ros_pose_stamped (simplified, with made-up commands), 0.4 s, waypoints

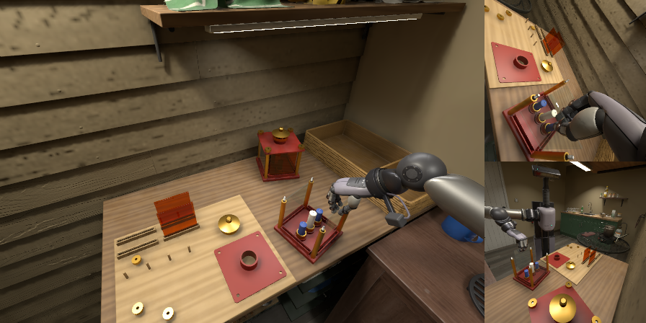R 488 -251 166, 5 -2 -100, 64 77 1, 1, tips 13 32 104, 17 46 106, 4 44 105, -11 41 103. Base. Camera 137 -5 594, 79 -2 -61, -2 -100 0
pose: {position: {x: 0.4877, y: -0.2508, z: 0.1656}, orientation: {x: 0.342, y: 0.939, z: -0.003, w: 0.028}}
gripper: {position: 0.0008}
thumb: {thumb_x: 0.0126, thumb_y: 0.0317, thumb_z: 0.1043}
index: {index_x: 0.0175, index_y: 0.0460, index_z: 0.1056}
middle: {middle_x: 0.0039, middle_y: 0.0443, middle_z: 0.1046}
ring: {ring_x: -0.0109, ring_y: 0.0409, ring_z: 0.1026}
base: {forward: 0.0000, left: 0.0000, turn_left: 0.000}

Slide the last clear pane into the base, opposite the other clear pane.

pose: {position: {x: 0.4861, y: -0.2531, z: 0.1617}, orientation: {x: 0.342, y: 0.939, z: -0.011, w: 0.030}}
gripper: {position: 0.0000}
thumb: {thumb_x: 0.0121, thumb_y: 0.0365, thumb_z: 0.1028}
index: {index_x: 0.0172, index_y: 0.0430, index_z: 0.1041}
middle: {middle_x: 0.0039, middle_y: 0.0440, middle_z: 0.1051}
ring: {ring_x: -0.0104, ring_y: 0.0396, ring_z: 0.1015}
base: {forward: 0.0000, left: -0.0001, turn_left: 0.000}
